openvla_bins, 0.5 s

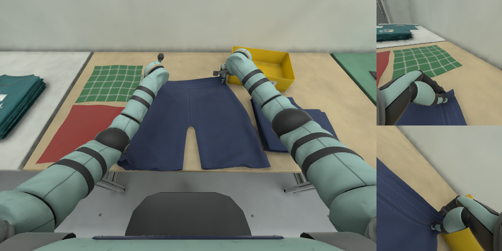R 171 -231 727, -1 49 87, 0 -87 49, 0, tips 13 32 105, 19 42 105, 3 39 105. L -170 -231 720, 24 -18 96, 97 -1 -24, 0, tips 14 -34 105, 18 -43 106, 3 -40 105. Base. Head 0 52. Camera 528, 0 -53 -85

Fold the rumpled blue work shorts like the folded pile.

128 129 125 128 128 128 0 128 128 128 128 128 128 128 128 128 128 129 126 129 128 128 0 128 128 128 128 128 128 128 128 128 133 128 128 128 128
